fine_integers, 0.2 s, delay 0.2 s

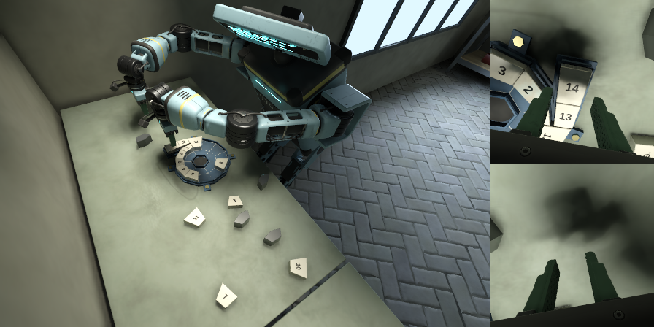R 572 -345 74, 0 0 -100, -4 -100 0, 33. L 540 -119 78, -1 -2 -100, -4 -100 2, 47. Base. Camera 694 574 768, -39 -49 -78, -83 55 8
57174,-34502,7445,-31380,581,-49,3307,53986,-11932,7794,31248,-670,-94,4727,0,0,0

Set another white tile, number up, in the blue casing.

57172,-34498,7459,-31380,581,-52,3307,53987,-11918,7793,31249,-669,-95,4667,433,796,382
